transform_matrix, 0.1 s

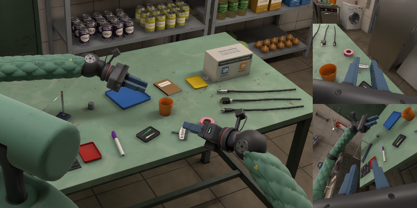R 633 -156 250, 28 93 -25, 64 -37 -67, 30. L 853 115 183, 24 -93 -27, -97 -25 -3, 24. Camera -456 -527 1128, 75 34 -57, 44 -90 5
right matrix: 0.716 0.639 0.280 0.633 -0.030 -0.372 0.928 -0.156 0.697 -0.673 -0.247 0.250; gripper: 0.030
left matrix: 0.041 -0.969 0.244 0.853 -0.273 -0.246 -0.930 0.115 0.961 -0.028 -0.274 0.183; gripper: 0.024

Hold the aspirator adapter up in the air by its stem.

right matrix: 0.765 0.549 0.336 0.647 -0.044 -0.476 0.879 -0.127 0.642 -0.687 -0.340 0.239
left matrix: 0.090 -0.972 0.216 0.863 -0.423 -0.234 -0.875 0.086 0.901 -0.013 -0.433 0.154
